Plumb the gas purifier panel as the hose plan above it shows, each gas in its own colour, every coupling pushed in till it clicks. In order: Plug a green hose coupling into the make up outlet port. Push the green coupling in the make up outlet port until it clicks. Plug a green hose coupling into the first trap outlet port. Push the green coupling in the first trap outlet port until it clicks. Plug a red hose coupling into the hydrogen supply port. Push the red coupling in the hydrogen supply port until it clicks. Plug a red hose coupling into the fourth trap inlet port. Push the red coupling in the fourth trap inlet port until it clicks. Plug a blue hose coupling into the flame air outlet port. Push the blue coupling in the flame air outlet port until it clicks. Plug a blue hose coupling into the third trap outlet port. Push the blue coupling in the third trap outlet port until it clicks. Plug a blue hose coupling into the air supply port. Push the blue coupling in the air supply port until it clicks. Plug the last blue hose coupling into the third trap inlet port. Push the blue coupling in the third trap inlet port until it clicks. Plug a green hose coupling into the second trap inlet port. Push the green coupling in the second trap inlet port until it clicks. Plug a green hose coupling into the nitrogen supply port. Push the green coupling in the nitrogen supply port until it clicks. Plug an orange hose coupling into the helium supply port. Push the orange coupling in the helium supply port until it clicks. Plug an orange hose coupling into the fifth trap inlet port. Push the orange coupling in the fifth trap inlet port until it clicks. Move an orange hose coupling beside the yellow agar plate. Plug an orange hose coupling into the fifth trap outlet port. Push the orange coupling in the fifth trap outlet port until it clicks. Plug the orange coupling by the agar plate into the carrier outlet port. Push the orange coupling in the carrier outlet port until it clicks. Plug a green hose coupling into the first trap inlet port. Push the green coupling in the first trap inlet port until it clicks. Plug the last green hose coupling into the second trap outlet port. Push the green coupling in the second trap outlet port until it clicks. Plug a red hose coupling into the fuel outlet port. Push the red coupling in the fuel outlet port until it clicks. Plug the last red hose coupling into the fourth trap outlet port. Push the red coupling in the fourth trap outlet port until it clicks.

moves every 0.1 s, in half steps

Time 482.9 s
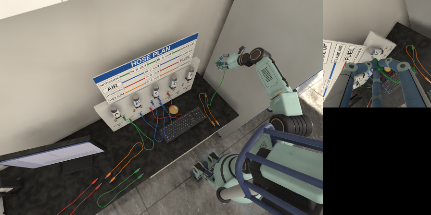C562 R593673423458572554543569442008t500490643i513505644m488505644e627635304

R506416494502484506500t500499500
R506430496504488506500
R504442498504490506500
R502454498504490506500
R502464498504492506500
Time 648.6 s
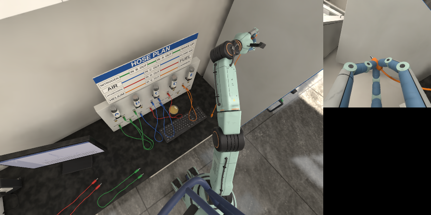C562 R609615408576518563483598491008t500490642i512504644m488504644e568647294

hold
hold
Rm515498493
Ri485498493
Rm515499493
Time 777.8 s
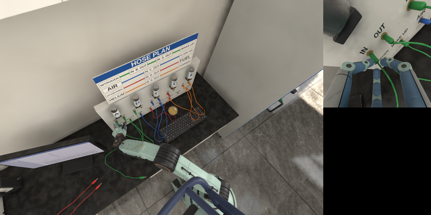C562 R420761349468562572549576457018t500483646i515508646m485508646e507673279

Rt500502501i497499501m503499501
Rt500504500i496498500m504498500
Rt500504500i495497500m504498500
Rt500504500i495497500m505497500
Rt500504500i495497500m504498500
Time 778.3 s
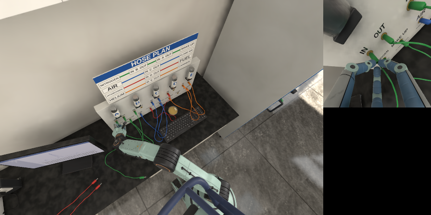C562 R420761349468562572549576457006t500489646i509505647m490506647e507673279

Rt500504501i495497500m504497500
Rt500504501i495497500m505497500
Rt500505500i495497499
Rt500506499i494496499m506497499
Rt500507499i493496499m507496499
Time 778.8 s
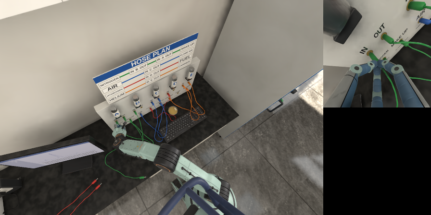C562 R420761349468562572549576457000t500493648i507504649m493504648e507673279

Rt500507499i493496498m507496498
R494498508t500508496i490494494m510494494
R488496516t500515492i482488488m518489488
R486496520t500520488i475484481m525484481
R484494522t500520488i474482480m526483480
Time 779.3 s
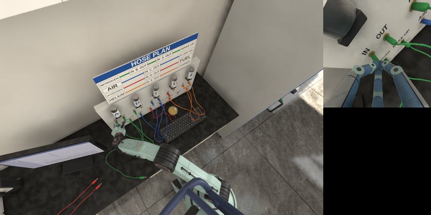C562 R419760350468562571549575456000t500497647i505507649m494507649e507674279

R484494526t500516490i477483483m523483483
R482494530t500511494i482485488m518485488
R482498530t500505497i488487492m512487492
R484502524
R486500520
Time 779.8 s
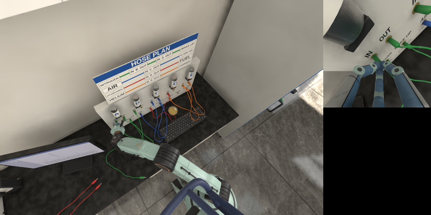C562 R418758351469563571549575455001t500500646i506511650m494511650e506675280

hold
Rm512485492
hold
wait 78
R496502506i486485491m513486492
R504500494t500500499i491487493m508488493
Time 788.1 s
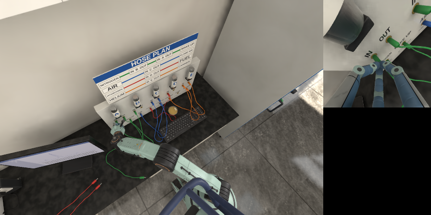C562 R418758351468563571549575456000t500498646i506508650m494509650e506674280

R510494482t500489500i501497495m498497496
R516486474t500482500i511503497m489503497
R518476472t500483500i513505498m487505498
R516474476
R512470480
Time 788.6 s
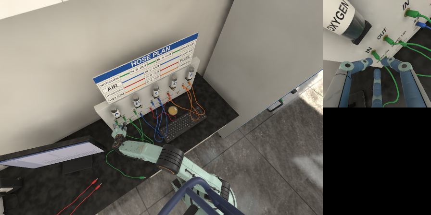C562 R422753345468562572549576457025t500479647i518510647m482510646e510668276

R510468484m498501500
R506480490
R502494496
hold
hold
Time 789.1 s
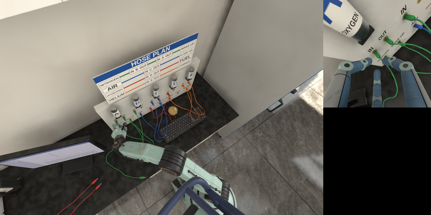C562 R423750343468562572549576457028t500478647i519511647m481511646e512664275

R508490488500508502500
R514480472500518502500
R514480462498526502500
R514488458498532502500
R514494456498536502500
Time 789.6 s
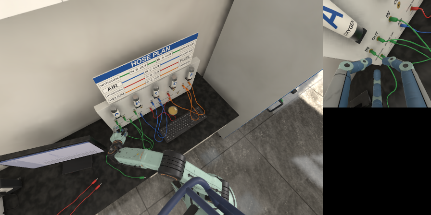C562 R427746334482562576536576446028t500478647i519511647m481511646e511663270

R512498456500538502500
R514502452500538502500
R514506448500538502500
R514508448500536504500
R514514448500536504500
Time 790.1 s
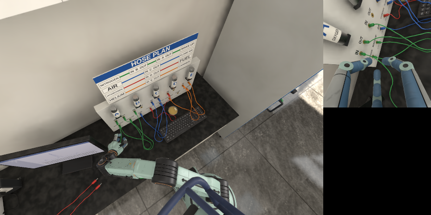C562 R431747322505562578516577438028t500478647i519511647m481511646e504668263

R514516446500536502500
R514516442500536502500
R514520442500538502500
R514522442500538504500
R516524442500536504500
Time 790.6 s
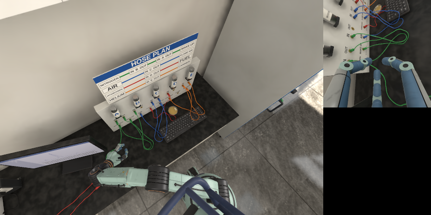C562 R436752304531563571488577437028t500478647i519511647m481511646e497677257

R516526442500536502500
R514528442502536502500
R514528442502536502500
R516530444502536502500
R516532444502536504500
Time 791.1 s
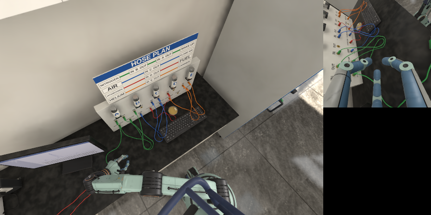C562 R440759289550563559468577445028t500478647i519511647m481511646e490689252

R516532446500536504500
R516534448500536502500
R516534450502536502500
R516536450502538502500
R514536454502538502500
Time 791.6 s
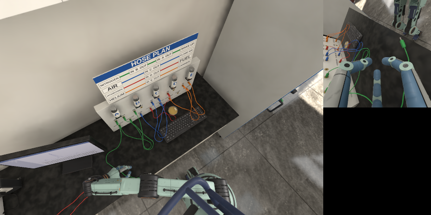C562 R445769274565564540449577461028t500478647i519511647m481511646e486699250

R514536460502536502500
R516538462502536502500
R516538464502536502500
R514540468502536502500
R514542472502536502500
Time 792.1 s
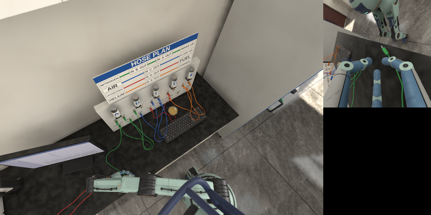C562 R450780262575565516437576484028t500478647i519511647m481511646e484708251

R516546476502532502500
R516548482502526500500
R512540488502518500500
R508528494500510500500
R504516498
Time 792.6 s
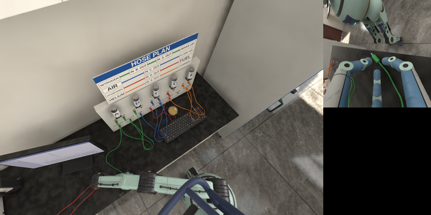C562 R453790258576564503436577497028t500478647i519511647m481511646e483713253

R502510500
R500504500500500502500
hold
hold
hold
hold
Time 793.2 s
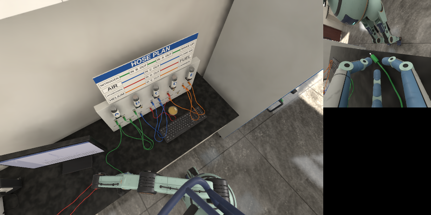C562 R453791258576565503435576497028t500478647i519511647m481511646e483713253

R520508510
R540516518500498500500
R548518520
R544518518500498500500
R526520512
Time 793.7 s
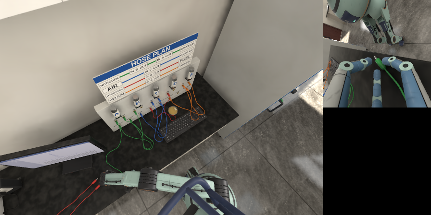C562 R463796262576565504435576496028t500478647i519511647m481511646e485705257

R508520504
R500518500
R498514500t500501500i499499499
R500512500t500504499i494498498m504498499
R502510500t500507497i490497496m509497497
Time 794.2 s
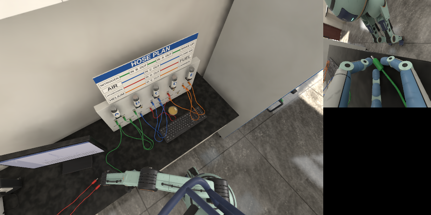C562 R463799263576565505435576496024t500479646i518507646m482507645e485707257

R502508500t500510496i487496495m512496495
R502508500t500509496i489496495m511497495
R500506500t500506498i490497496m510498496
R500506500
R500508500
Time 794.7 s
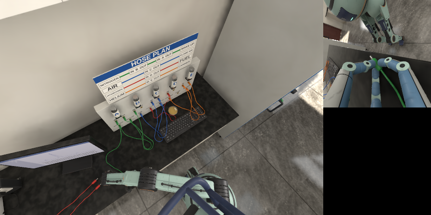C562 R463800263576565505435576496010t500487643i513503643m487503643e485708257

hold
R502508500i490500497
Rm509501497
R502500500
R502492500
R502478500
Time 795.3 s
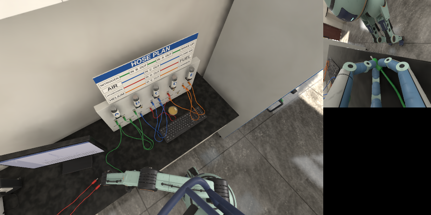C562 R463799263576565504435576496009t500489643i512504644m487504644e485707257

R500466500i490498495m510499496
R500460500
R500462500m510498495
R500474500t500501500
R500490500i489498495
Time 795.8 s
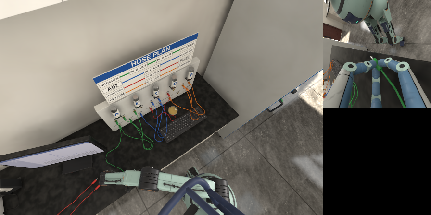C562 R464791263576565504435576496009t500489643i512504644m487504644e487700257

hold
Rt500500499
Rm511499495
hold
hold
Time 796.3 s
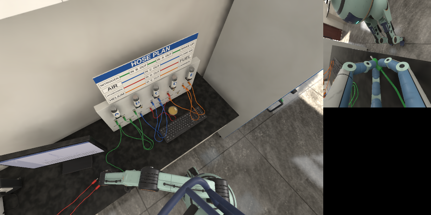C562 R463791263576565504435576496009t500489642i512504644m487504644e487700257

R500480504498492498500t500501500i488498494m512498495
R500462510494482498500t500502500i487497493m513498494
R502456520492474498500i486497493
R504458528492468496500
R504462534492466494500m514498493
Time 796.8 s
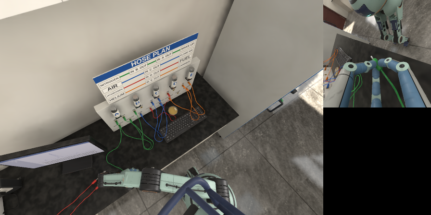C562 R464782267575564515439577480009t500490643i512504644m487504644e489693256

R504468540492464494500
R506472546490464492500
R508472550492464492500
R508472556494464492500
R508474560492464492500i486498492
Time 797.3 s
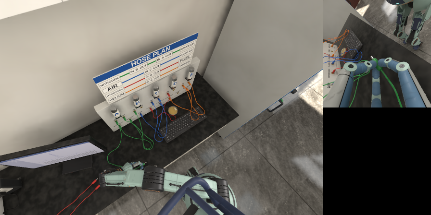C562 R466773283570561537457577453009t500490643i512504644m487504644e492686257

R508476564492466492500
R508478568494466492500
R510480572494464492500i486498493
R510480572494464492500
R510480574496464492500
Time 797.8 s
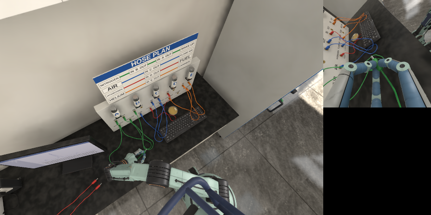C562 R468767303560559554481576438008t500490643i512504644m487504644e498677262

R508482578496464490500
R508484580496464490500
R510486580496464490500
R510486580498464490500m515498493
R508486580498464492500
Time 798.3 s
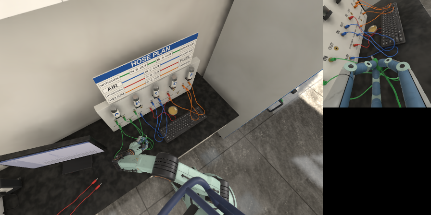C562 R470763325544556570511574434008t500490643i512504644m487504644e505670269

R506488580498464492500
R508490580498466490500
R506492580500464490500
R506494578500464490500t500501500i485499493
R504494574500464490500t499500500
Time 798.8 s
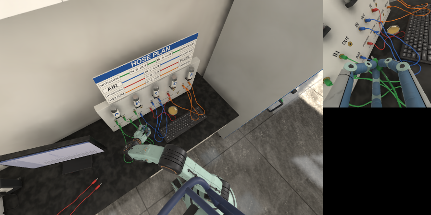C562 R472760347525554581539570441008t500490643i512504644m487504644e513665276

R502494572500464490500
R500496570502464490500m515498492
R500500568502464490500
R498502566502464492500
R496502564502464492500
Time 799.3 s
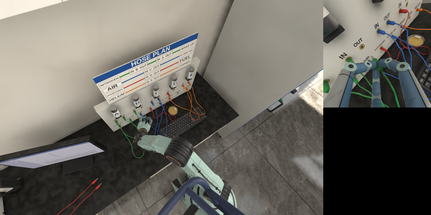C562 R471759366502551586563566459008t500490643i512505644m487504644e520662284

R492506562502468492500
R488508556502474494500
R488508544502484498500m516498492
R488508530502490500500
R492504516
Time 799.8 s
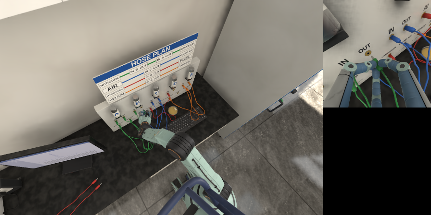C562 R468761378489550586572563472008t500490643i512505644m487504644e522665290

R496502506500498500500
Rt500499500
hold
hold
hold
Rt500504498i489496494m512496494
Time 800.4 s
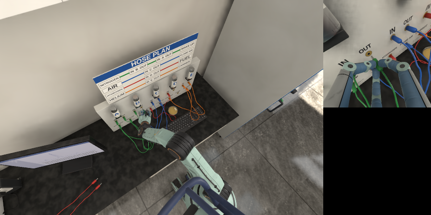C562 R467761379489550586572563473009t500489643i512505644m487504644e522666291

hold
hold
R494500506498498498500t500502499i488497494m512497494
R490500512496498498500
R492502512496498498500
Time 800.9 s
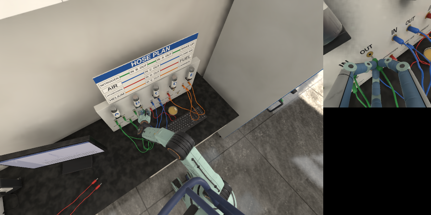C562 R466761380488552585573562472008t500490642i512504644m487504644e522666291

R494502510
R496500508
R496500506m513498494
R496498504t500501500
R498498504i487497494
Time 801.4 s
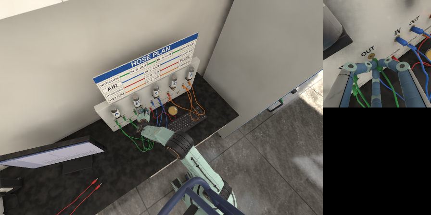C562 R465762382488552584574562472008t500490642i512504644m487504644e521667292

hold
hold
Ri487498494
hold
Rt500503498i485497492m515497492
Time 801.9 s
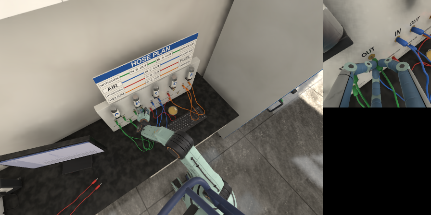C562 R465761382488552584574562472008t500490642i512504644m487504644e521667292

R498500502t500504498i484496491m516497492
R496500504m517496491
R496502508
R494502510i483495491
R494502512t500502499
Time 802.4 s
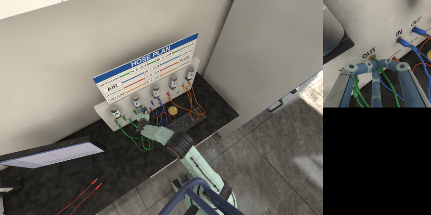C562 R464761383488552584574561472006t500493641i511505644m487504644e521668293

R494502514i484494490
R494502512i484494490m517497491
hold
Rt500499500m518498491
hold
hold
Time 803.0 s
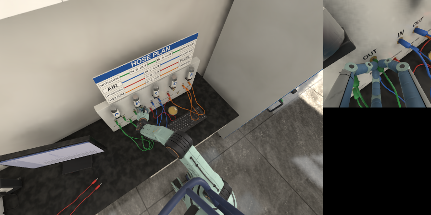C562 R464762384488552584574562472005t500493641i511505643m487504643e521669293

hold
R500502502i491497496m509499496
R502502500i499500500m501500500
R502502498t500499500i501501500m499501500
R504500492
R512500478
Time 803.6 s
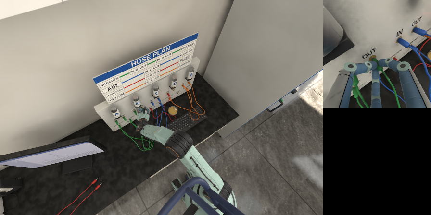C562 R464762383488552584574562472009t500492641i513505644m485504644e521668293

R518498464
R512496474
R504498492t500495503i502502502m499502502
Rt500492504i504503502m498504502
Rt500495505i500502503m501503503
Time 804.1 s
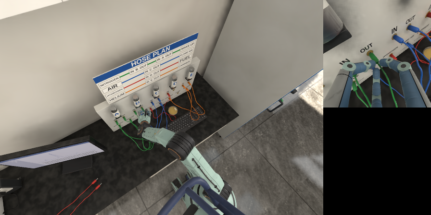C562 R466761379488552584574562472013t500488643i514507645m485506645e522665291

hold
Rm503500501
Rt500503501i496498500m504498500
Rt500504501i496497500m504497500
Rt500504500i496497500m504497500
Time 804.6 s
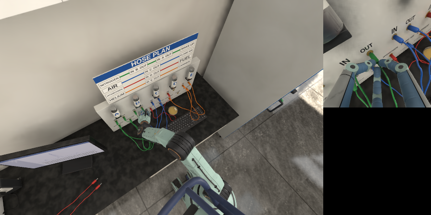C562 R466761379488552584574562472008t500488647i511506647m489506647e522665291

Rt500505500i496497500m504497500
Rt500505500i495498500m505498500
Rt500505500i495498500m505498500
Rt500505500i495497500m505497500
Rt500506499i494496499m506496499
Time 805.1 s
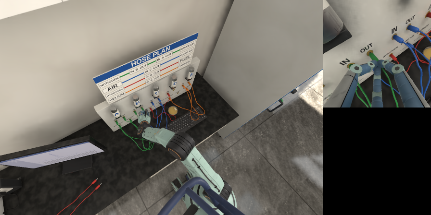C562 R466761378488552584574562472000t500493648i507504648m493504648e522665291

Rt500507499i493496499m507496499
Rt500506497i493495496m507495496
R494498508t500512494i485491491m515491491
R488496514t500519489i478486484m522486484
R484494518t500521488i475484481m526484481
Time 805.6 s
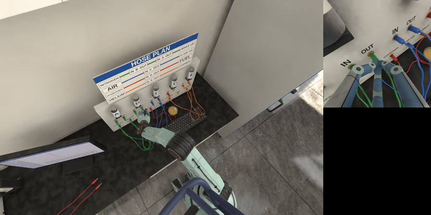C562 R466761379488553584574561472000t500496648i506505649m494505649e522666291

R480494522i475483481
R480496524
R480498526
R482498522i475481480m525481480
R482498522
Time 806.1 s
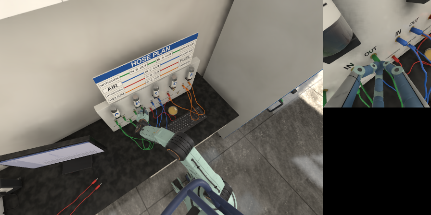C562 R464760381489553584574561471000t500500646i505509650m495510650e521667292

R484500522502498502500
Rt500515490
hold
hold
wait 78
R494500508t500511492i477482482m523482482
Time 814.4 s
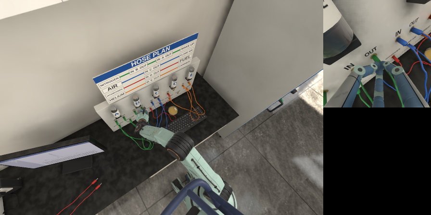C562 R464759381490554584574561470000t500501646i505510649m494510650e521667292

R504500494t500498497i491490490m510490490
R510496482t500483500i507500496m493500496
R516490474t500480501i514504498m487504498
R522484466m486505500
R526482460m490503501
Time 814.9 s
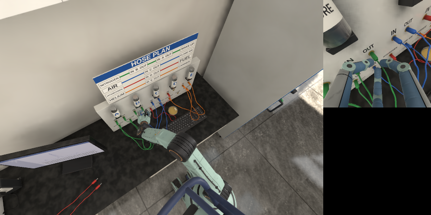C562 R467758375488552584573562472021t500480647i515509646m485510646e524662288

R528480454
R532480450
R536476444
R536474444
R522484466
